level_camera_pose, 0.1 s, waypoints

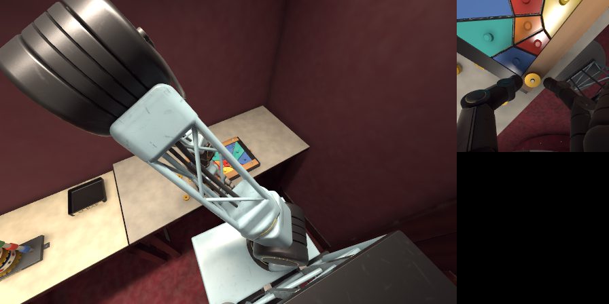R -106 780 415, 0 100 0, 91 0 -42, 35, tips 0 -30 176, 30 124 158, 0 29 178, -30 121 160. Base. Head -24 52. Camera 1705, 0 79 62, 100 0 0
R474695354500600500591500458035t500500500i500500500m500500500r500500500 B500500500 E500500

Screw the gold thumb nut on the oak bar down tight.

R474695354500600500600500505036t500498501m500499500r500503497 E499500
